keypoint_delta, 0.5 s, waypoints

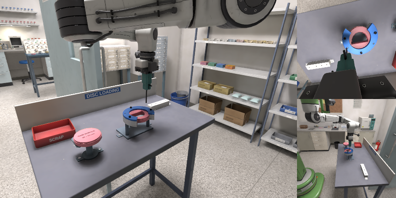R -4 231 749, 0 100 0, -76 0 -65, 4. Base. Camera 441, 1 36 93, 100 -2 0

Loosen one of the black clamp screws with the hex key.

R503501495496500496503499502 B500500500
